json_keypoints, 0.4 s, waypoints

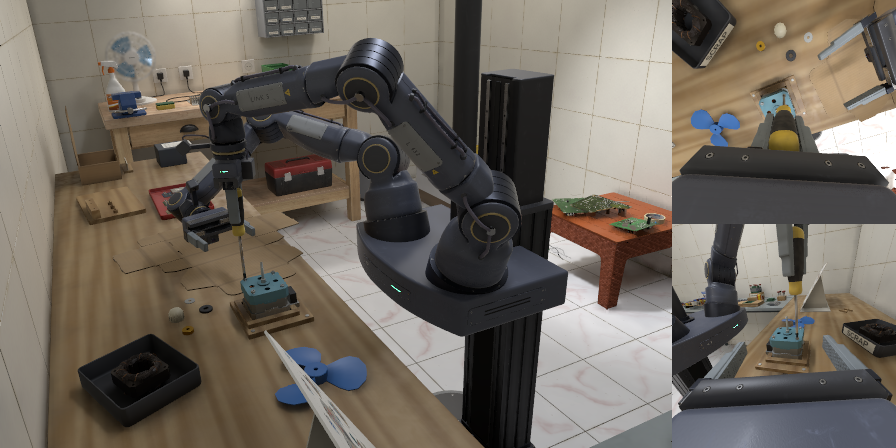R 469 -198 131, -26 96 -7, 97 26 0, 110. L 467 -80 229, 1 1 -100, -44 -90 -1, 29. Base. Camera 698 995 640, -36 -85 -38, -91 40 -5
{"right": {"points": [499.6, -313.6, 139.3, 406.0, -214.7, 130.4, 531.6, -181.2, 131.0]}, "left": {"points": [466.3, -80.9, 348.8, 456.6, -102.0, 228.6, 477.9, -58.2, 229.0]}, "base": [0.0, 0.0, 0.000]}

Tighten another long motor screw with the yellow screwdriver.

{"right": {"points": [499.7, -313.6, 139.3, 406.1, -214.7, 130.4, 531.7, -181.2, 131.0]}, "left": {"points": [467.3, -80.0, 346.1, 457.5, -81.4, 226.1, 477.3, -78.8, 226.1]}}
